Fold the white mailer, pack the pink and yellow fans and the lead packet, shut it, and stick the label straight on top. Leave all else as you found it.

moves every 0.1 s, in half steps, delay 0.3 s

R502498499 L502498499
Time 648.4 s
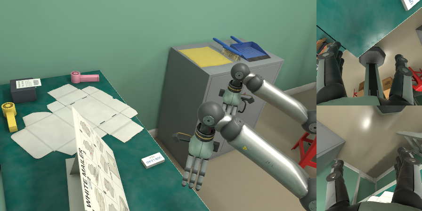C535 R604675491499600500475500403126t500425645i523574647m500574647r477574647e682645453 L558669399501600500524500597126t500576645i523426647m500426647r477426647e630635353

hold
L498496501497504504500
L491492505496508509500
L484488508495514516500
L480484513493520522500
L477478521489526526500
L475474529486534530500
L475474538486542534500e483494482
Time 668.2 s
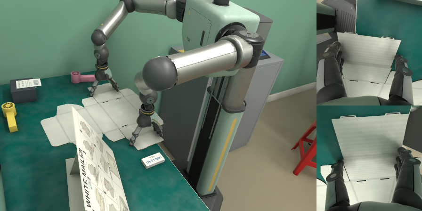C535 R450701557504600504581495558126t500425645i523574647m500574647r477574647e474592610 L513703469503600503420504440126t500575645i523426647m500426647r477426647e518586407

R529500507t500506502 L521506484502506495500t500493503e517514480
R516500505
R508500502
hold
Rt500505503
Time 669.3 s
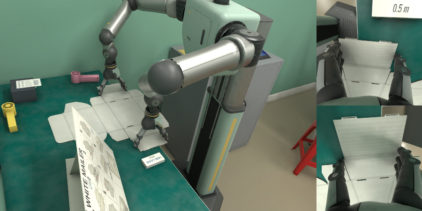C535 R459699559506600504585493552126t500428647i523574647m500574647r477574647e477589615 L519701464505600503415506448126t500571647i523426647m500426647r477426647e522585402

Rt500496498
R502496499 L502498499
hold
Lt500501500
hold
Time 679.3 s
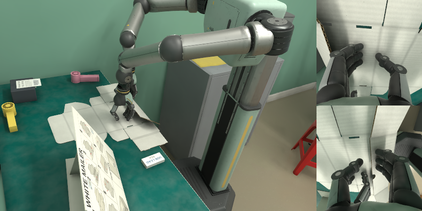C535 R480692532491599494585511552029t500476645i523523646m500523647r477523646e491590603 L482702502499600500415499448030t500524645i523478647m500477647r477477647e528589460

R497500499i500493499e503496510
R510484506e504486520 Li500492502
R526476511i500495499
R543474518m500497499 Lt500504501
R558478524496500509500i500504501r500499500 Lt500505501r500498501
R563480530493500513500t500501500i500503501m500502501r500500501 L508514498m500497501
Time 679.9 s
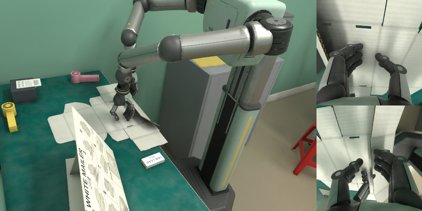C535 R481689533489599493585513551025t500476645i523518646m500518646r477518646e491589604 L481702502500600500415500448030t500523645i523476647m500475647r477475647e528589460

R545484533497500511500i500501501r500502501 L506478494t500506501i500494502
R517486532501500506500t500505499i500499500m500501501 L509434491r500499501
R503486530505500504500t500502500i500501500m500503501r500504501 L516404487t500501500i500502499m500502499r500502499
R503486532506502503500 L534402487t500497499i500506498m500504499r500504499
R499486537509502504500m500502500 L555414489497500499500r500503499
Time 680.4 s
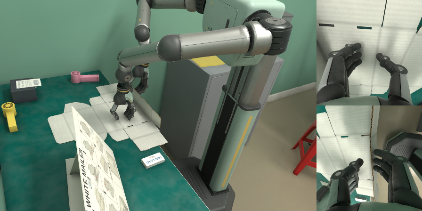C535 R493684541481598491584521551023t500476645i523519646m500517646r477517646e495587615 L482698501500600500415500448036t500527645i523471648m500473648r477474648e528587459

R491486539510502502500r500501500 L570430492493500499500t500492498i500506498m500504499r500505499
R485486540512502501500 L586462495487500500500t500499500i500502500m500502500r500502500
R482486539512502501500e499480507 L597490496484500499500t500497500i500503500m500504500r500503500e499482503
R484488538512502501500e496472505 L603502498482498500500t500492498i500504499m500505499r500504499e494474523
R484486538512502501500e496472502 L605504497480498501500t500500501i500501500m500501500r500501500e493474538
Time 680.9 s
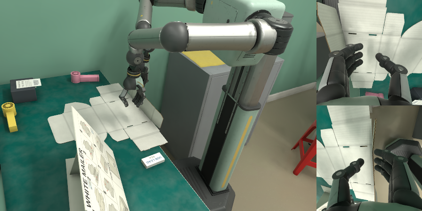C535 R491680551479598498584519551024t500478645i523520646m500520647r477520647e498584620 L494676498499600496415497448029t500524644i523477646m500477647r477478646e528572444

R487486539512502501500e496468502 L607506497479500500500t500497500i500502500m500502500r500502500e492476554
R487486536510502502500e496468502 L597506499482500500500t500502501i500500501m500499500r500499500e490486553
R492490523e499478498 L563504499488498499500e493496533
R500498504503500501500e496494497 Lr500499500
Re496502497
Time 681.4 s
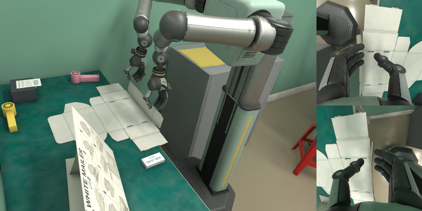C535 R487677562478597508585515551024t500478645i523520646m500520646r477520647e498577622 L522677498498598479415487449023t500521645i523480646m500480646r477481646e527565451

L501500497
R502504499t500501500i500499500m500499500r500498500 L502506499t500499500i500502499m500501500r500501500
R496538497r500499500 L500540500m500500501r500500501
R490572494501498502500t500506498i500497499m500497499r500497499 L495572498t500495499i500504499m500502500r500502500
R490568494t500502500i500498500m500499500r500499500 L495568496t500499500i500501500
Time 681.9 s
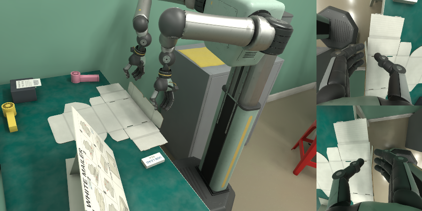C535 R486676564478597510585514551024t500478645i523520646m500520646r477520647e497574622 L527677497498597476415486449024t500521645i523480647m500480646r477480646e526565455

R495540496t500503500m500498500r500498500 L495542496t500497499i500501500r500502499
R501516497t500504499i500498500m500498500r500497500 L501518497t500496499i500501500m500503499r500503499
Rt500505498i500497499m500497499r500496499 Li500501500
Rt500506498i500496499m500496499r500496499 Lt500496499i500502500
Rt500500501i500498500m500498500r500499500 L502498499t500496499i500502500m500502500r500502500
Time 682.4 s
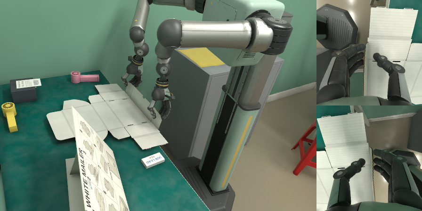C535 R483690563477597510584514552019t500481644i523518646m500518646r477518646e496581618 L525691497499597476415486449020t500519644i523483646m500481646r477482646e526574458

Rt500500502i500497501m500497501r500497501 Lt500496499i500503500m500502500r500503500
Rt500500502i500497501 Lt500496499i500503500m500503500
Rt500502501i500496500m500496500r500496500 Lt500495498i500504499m500503499r500503499
Rt500504501i500495500m500495500r500495500 Lt500495498i500504499m500504499r500504499
Rt500504500i500495500m500495500r500495500 Lt500495498i500505498m500504499r500504499
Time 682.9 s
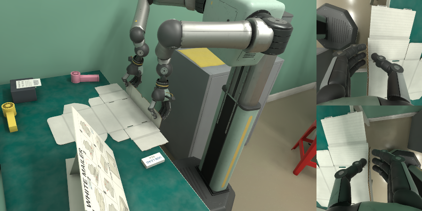C535 R483690563477597510584515552012t500485644i523514646m500514646r477514646e496582619 L525691497498597476415486449011t500513643i523485646m500484646r477485646e526575458

Rt500505500i500496500m500496500r500495500 Lt500495499i500504499
Rt500505500i500495500m500495500r500495500 Lt500495499i500504499m500503500r500503500
R501498497500496500500t500501500i500499500m500498500r500498500 L501500497500504500500t500495499i500505499m500503500r500503500
R496496488504474500500t500505498i500497499m500498499r500498499 L494498492500524496500t500494498m500504499r500503499
R489496479508450498500t500510494i500495497m500496497r500496497 L485496485498548492500i500506499m500505499r500504499e500492496
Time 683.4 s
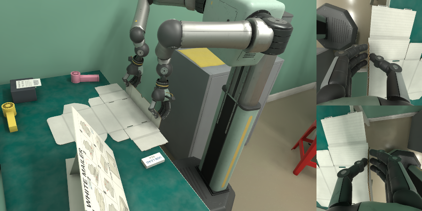C535 R483690563477597510584515552002t500489645i523509647m500508646r477507647e496582619 L525691497498597476415486449001t500508641i523488645m500489645r477490645e526575457

R486496473508440498500t500513493i500492496m500494497r500494497 L480496483496560493500t500494498i500506498e501498493
R487496471509438500500 L479498486497562495500i500507498
R491496471509438500500m500493497r500493497e490490485 L481498490499562494500t500493497r500504499e503496489
R495498469508438498500e491488487 L479498491498564492500m500505498e500502479
R497498468506438499500 L481500494499562494500
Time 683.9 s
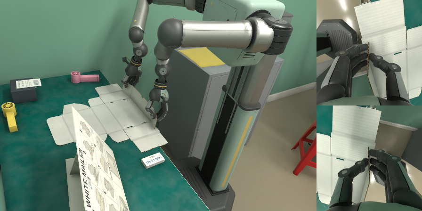C535 R480690559475597506560510579000t500491644i523508646m500507646r477506646e495581617 L522690494495597475402490482000t500507642i523489646m500490645r477491645e526573456

R499498469506438499500 L482500496500562496500e502496483
R501498468506438499500 L483500498500562496500t500492497e504504478
R502498470504440498500 L485500501498562496500e501496486
R506498469504440498500 L488500502498562496500
R510498472503438501500e500498496 L489500506499562498500e502496487
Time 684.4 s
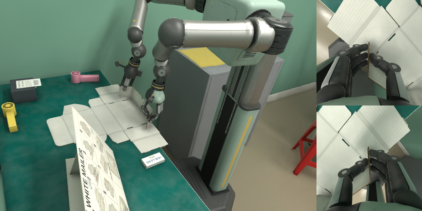C535 R478690551475597498505503600000t500491644i523507646m500507646r477507646e493578614 L515690493487597479408496540000t500507642i523490646m500491645r477491645e526572452

R512498471503436501500e498492496 L490500507499564498500e502508478
R513498473503438501500e497492495 L491498509497562499500
R515498474503438501500e496492497 L493498508497564499500
R517498477501438502500e498492496 L497500511499562498500
R520498478501438502500e496492493 L498500513499562498500i500508497r500504499e507502476
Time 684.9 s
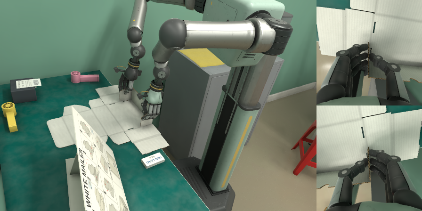C535 R479690544478597489454500589000t500491644i523507646m500507646r477507646e493577613 L511690494481597486441500581000t500507642i523489646m500490645r477492645e527571448

R518498479503442501500e495496496 L499500512497558499500e506510472
R513500486503464501500e496498493 L502500504500536500500e504504486
R506498494500488500500 L503500501501514502500
hold
L504498498500494500500t500493497i500506498m500504499r500503499
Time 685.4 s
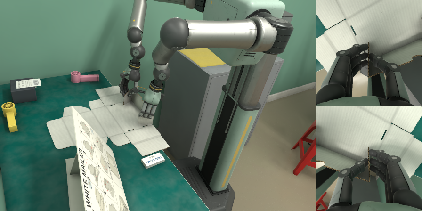C535 R484690537487597481411497546000t500491644i523507646m500507646r477506646e492575611 L509690498477597497498503600000t500507643i523490646m500490645r477492646e528570445

L505498488501466502500t500498499i500502499m500501499r500501499
L508498477502438504500t500501500i500499500m500499500r500499500
L512498476503424505500
L515500476503420505500t500501500i500499500m500499500r500499500
L518500479503422505500t500501500i500499500m500499500r500499500
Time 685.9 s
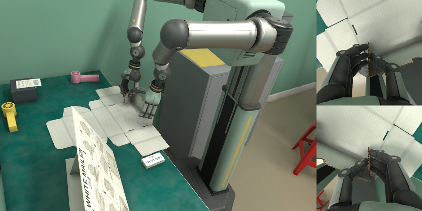C535 R484690537487597480410497544000t500491644i523507646m500507646r477506646e492574611 L510690496476597494484502599000t500507643i523489646m500490646r477491646e528570444

L519494481503424505500t500501500
L521474484502432504500t500505500i500496500m500496500r500495500
L519454490504444503500t500503501i500499500m500498500r500498500e497466506
L520448494507446501500t500507501i500496500m500495500r500495500e495440503
L524452499512440498500t500510502i500493500m500492501r500493501e502454487
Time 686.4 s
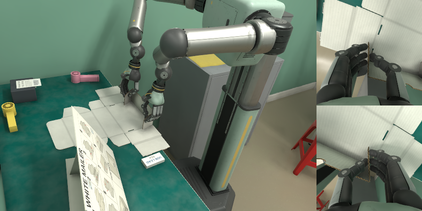C535 R484690537487597480411497545000t500491644i523507646m500507646r477506646e492574611 L514689490481596481422497563003t500509643i523487647m500488646r477489646e529577444

L527470499516432496500t500513501i500490500m500489501r500489501
L526490498520426496500t500514501i500488500m500487501r500487501
L526498498521424498500t500514500i500488500m500487500r500487500
L527500499520426496500t500510500i500492500m500492500
L525510500519432497500
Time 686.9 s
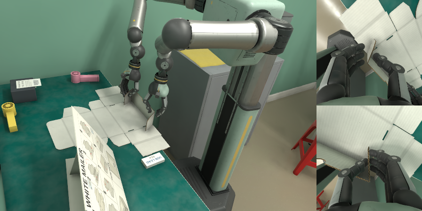C535 R484690537487597480411497545000t500491644i523507646m500507646r477506646e492574611 L520679489493598484401494509024t500520645i523479647m500479646r477480647e529568440

L521522500517442498500m500499500
L513536500511466499500
L504546500t500501500
L491536505
L484520508e491504518
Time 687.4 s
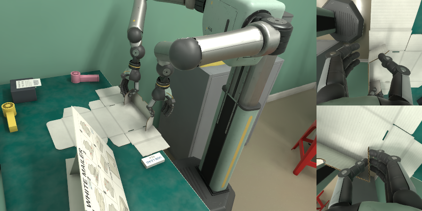C535 R484690537487597480411497545000t500491644i523507646m500507646r477506646e492574611 L526682490500600500414500449045t500532645i523469647m500469647r477469647e535577426

L479506511e489496522
L474500516t500499500i500501500m500501500r500502500e491502521
L474498519t500497500i500502500r500501500
L478498518t500493499i500504499m500504499r500503499
L481498519t500499500i500501500m500501500r500501500
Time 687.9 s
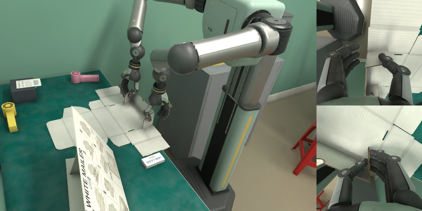C535 R484690537487597480411497545000t500491644i523507646m500507646r477506646e492574611 L522689492501600501415501447045t500532645i523469647m500469647r477469646e535581428

L483498523t500499500i500502500m500501500r500501500
L486498525t500499501i500503501m500503501r500504501
L489498526t500498500i500501500m500501500r500501500
L493498524t500493498i500504499m500504499r500503499
L496500522t500491498i500504499m500504499r500503499
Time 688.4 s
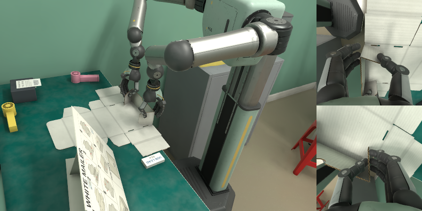C535 R484690537487597480411497545000t500491644i523507646m500507646r477506646e492574611 L516689498501600501415501447040t500529644i523472647m500471646r477471646e532582434

L497500520t500488497i500506499m500505499r500505499
L499500519t500490497i500505499m500505499r500505499
L500500518t500490497i500506499m500506499r500506499
L504500516t500491498i500506499m500506499r500506499
Lt500497500i500503500m500503500r500503500
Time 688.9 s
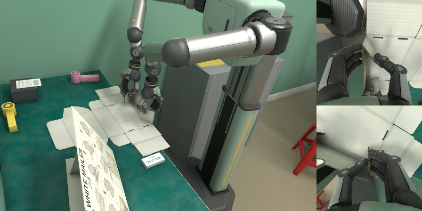C535 R484690537487597480410497544000t500491644i523507646m500507646r477506646e492574611 L513689504501600501415501448026t500520643i523477646m500476646r477476646e530583440

Lt500498500i500502500m500502500r500502500
Lt500498500i500501500m500501500r500501500
Lt500502501i500499500m500499500r500499500
Lt500501502i500500501m500500501r500501501
Lm500501501
Lt500500501
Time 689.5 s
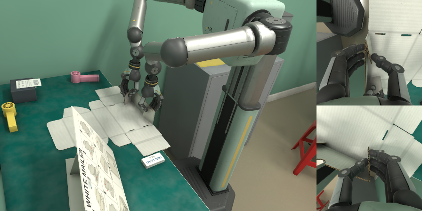C535 R484690537487597480410497544000t500491644i523507646m500507646r477506646e492574611 L513689507501600501415501448013t500513642i523483645m500482645r477481645e530584443

Lt500498500i500502500m500502500
Lt500497498i500503499m500502499r500502499
Rt500510496m500494498 Lt500499500i500501500m500500499r500500499
R497498504498520501500t500505498i500497499m500497499r500496499 L504498500t500498500i500503500m500502500r500502500
R490498510496552502500t500500499i500500501m500501500r500501500 L505498502
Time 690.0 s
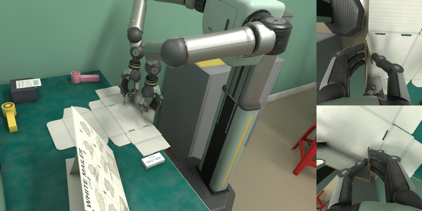C535 R484690537487597480410497544000t500491644i523507646m500507646r477506646e492574611 L513689507501600501415501448013t500514643i523483646m500483646r477482646e530584443

R486498516496572500500t500499500i500501500 L506498503
R487498518496576500500m500501500r500501500 L508498502t500498499r500502500
R491498521494578501500t500499500i500501499m500501500r500501500 L508498502t500497499i500502499m500502500
R492496520494576501500t500501500i500500499m500500499r500500499e498508492 L508498502
R495476521496566500500t500497500i500503500m500503500r500503500e497494495 Lt500496499i500502499m500502500r500502500
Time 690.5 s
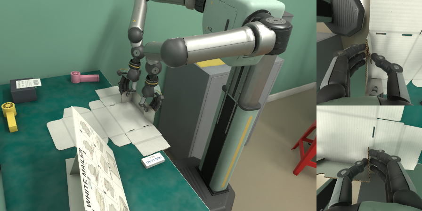C535 R481689540480597484435499576001t500489644i523508647m500508646r477507646e492576613 L514689507500600501415501448011t500513643i523485646m500485646r477484646e530584443

R499446516496550500500t500495500i500504500m500504500r500505500e500476504 Lt500498500i500501500m500501500r500501500
R507438517495552496500r500506501 Lt500498500i500502500
R513452520496562488500t500493500i500507500m500507500r500508500 Lt500497499i500503499m500502499r500501500
R516474521496570484500t500491500i500509500m500509500r500509500 Lt500496498i500504498r500502499
R515490519495574482500t500489501i500512501m500512501r500511500 Lt500495498i500504498m500503499
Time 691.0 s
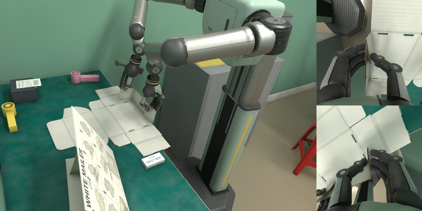C535 R479682545474596493491504599007t500486644i523511646m500511646r477511646e493575613 L515689508501600501415501448008t500511643i523486646m500486646r477486646e530584444

R515496519494576480500t500488501i500512501m500513501r500512501 L502498499t500494498i500505499m500504499r500503499
R516498521494576480500t500488500i500512500m500512500r500512500e505498509
R516502521495572482500t500492500i500508500m500508500
R513508520495568482500 Lt500494497i500506498m500504499
R512524514496548488500r500502500 Lt500492497r500503500
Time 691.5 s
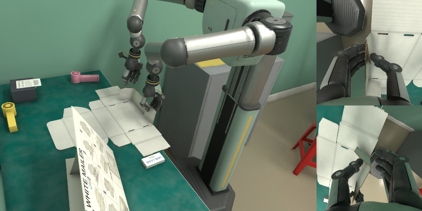C535 R483677551489599501555505583033t500474645i523524647m500524647r477524647e493573615 L515689508501600501415501447006t500511643i523486646m500487646r477487645e530584444

R507542505498522496500m500501500 Lt500491496i500507497m500505498r500504499
R503542494
R503528485500500500500 Lt500491496m500506498
R503512476 Li500507498m500505499
R505502470t500501500
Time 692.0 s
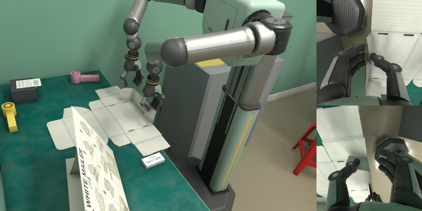C535 R486684555500600500585500552045t500468645i523530646m500530646r477531646e495576618 L515689508501600501415501447005t500510643i523487646m500487646r477488646e530584443

R507496467t500502500i500499500r500499500
R509496466t500505499i500498500m500498500r500498500
R511496469t500509498i500495499m500495499r500495499 Lt500492497i500506498
R515498472t500513497i500493499m500492499r500493499 Lt500493497m500504498r500503499
R517498473t500513497i500492499m500492499r500492499
